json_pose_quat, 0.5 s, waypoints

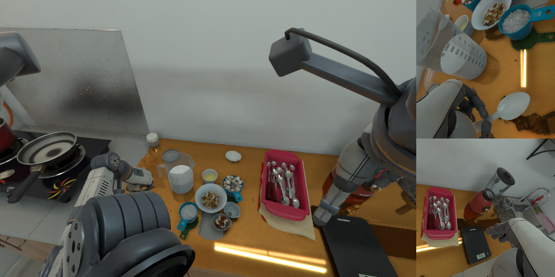R 318 63 447, 0 0 -100, 100 0 0, 96, tips 15 -12 123, 21 106 124, 4 106 125, -13 107 122, -28 104 102. L 101 528 50, -23 14 -96, -96 11 24, 0, tips 18 -35 106, 19 -54 107, 7 -45 64, -10 -42 57, -21 -41 52. Camera 91 68 650, 46 61 -64, 80 -60 0
{"right": {"position": [0.318, 0.063, 0.447], "rotation": [0.000, 0.706, 0.708, 0.000], "gripper": 0.096, "thumb": [0.015, -0.012, 0.123], "index": [0.021, 0.106, 0.124], "middle": [0.004, 0.106, 0.125], "ring": [-0.013, 0.107, 0.122], "little": [-0.028, 0.104, 0.102]}, "left": {"position": [0.101, 0.528, 0.050], "rotation": [0.039, 0.654, -0.744, -0.131], "gripper": 0.000, "thumb": [0.018, -0.035, 0.106], "index": [0.019, -0.054, 0.107], "middle": [0.007, -0.045, 0.064], "ring": [-0.010, -0.042, 0.057], "little": [-0.021, -0.041, 0.052]}}

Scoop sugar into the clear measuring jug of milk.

{"left": {"position": [0.118, 0.466, 0.100], "rotation": [0.058, 0.724, -0.635, -0.263], "thumb": [0.018, -0.038, 0.105], "index": [0.020, -0.051, 0.105]}}
